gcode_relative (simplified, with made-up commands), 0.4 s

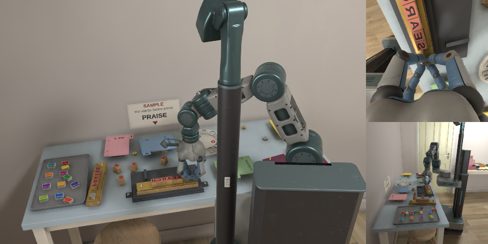R 283 280 59, 0 0 -100, 71 -71 0, 19, tips 0 -20 157, 19 0 157, 0 19 156, -19 0 157. Base. Camera -758 192 920, 85 9 -52, 8 -100 -4

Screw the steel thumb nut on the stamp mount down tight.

G91 G1 X0.3 Y-0.1 Z5.3 A0.1 B-0.1 C48.9 S27.0
M100 (thumb) 0.0 -2.3 0.1
M100 (index) 3.4 0.0 0.1
M100 (middle) 0.0 3.2 0.7
M100 (ring) -2.8 0.0 0.5
